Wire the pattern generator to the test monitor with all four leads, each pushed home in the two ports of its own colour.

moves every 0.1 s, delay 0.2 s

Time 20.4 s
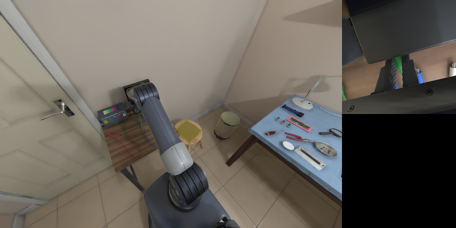C547 R428677422486597522584500554012e473578346

R498499504
R500499501
R501499499501500500500
hold
R501499499
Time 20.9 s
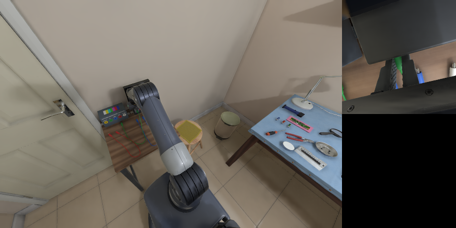C548 R428677421486596522584500554012e474577345

hold
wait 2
R501499499500500500512
hold
hold
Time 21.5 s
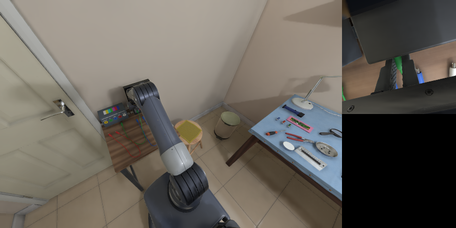C548 R429677421486596523584500554012e474577344

hold
R501497499
R503490497
R505484496500501500500
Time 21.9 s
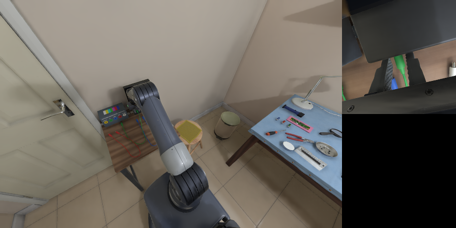C548 R429677421486596522584500554024e474577344

R512484495500503500500
R520488495500505500500
R532493495500509501500
R541498495500512500500
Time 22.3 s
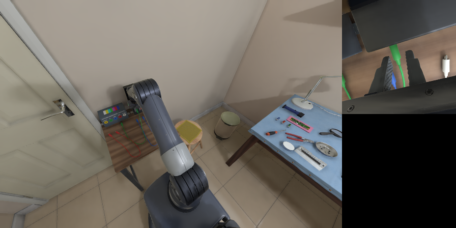C548 R432671419487596523586500551024e476572342

R545503495500512500500
R543508495500510500500
R534510495
R522510497500502500500
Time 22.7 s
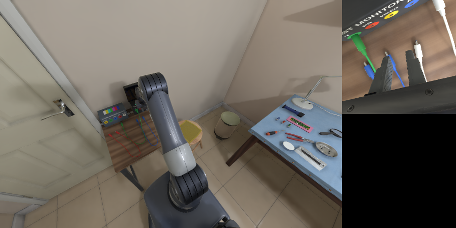C548 R449671417490596525593500536024e483565341

R511506498
hold
hold
hold
